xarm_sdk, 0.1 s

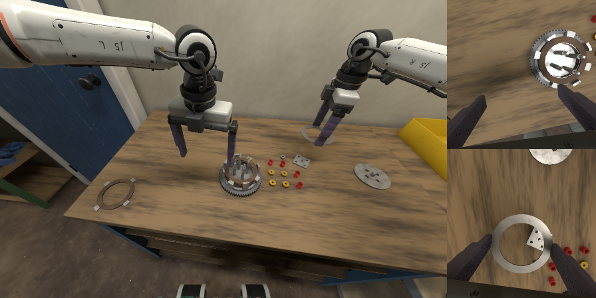R 565 -338 116, 0 1 -100, -94 34 1, 104. L 434 50 136, 0 1 -100, -24 -97 -1, 127. Base. Head 0 46. Camera 151 0 456, 70 0 -72, 0 -100 0
right.set_servo_cartesian([564.9, -338.3, 116.2, 179.7, 0.2, -110.0])
right.set_gripper_position(693)
left.set_servo_cartesian([433.8, 49.6, 135.6, -179.5, 0.3, -13.9])
left.set_gripper_position(845)
base.move(0.0, 0.0, 0.0)
head.move(0.0, 45.8)

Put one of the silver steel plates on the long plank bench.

right.set_servo_cartesian([581.3, -376.2, 90.5, 180.1, 0.0, -110.0])
right.set_gripper_position(628)
left.set_servo_cartesian([442.2, -9.2, 135.4, -179.9, 0.0, -13.9])
head.move(0.0, 45.6)
